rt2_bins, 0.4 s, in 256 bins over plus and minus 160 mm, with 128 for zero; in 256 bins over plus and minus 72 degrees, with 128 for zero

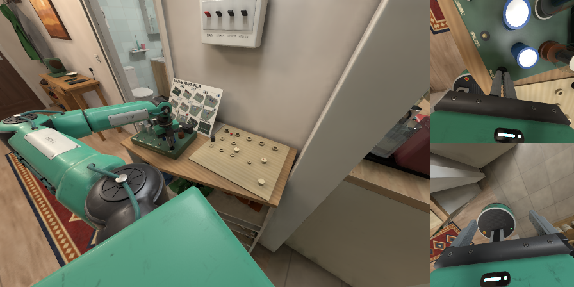R 551 -186 250, 0 0 -100, 0 -100 0, 110. L 277 661 83, 1 0 -100, 100 -6 0, 5. Base. Head 52 40. Camera 105 68 566, 47 60 -64, 79 -62 0

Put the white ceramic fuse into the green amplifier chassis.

0 128 128 128 128 128 128 0 128 128 128 128 128 128 208 128 128 128 128 128
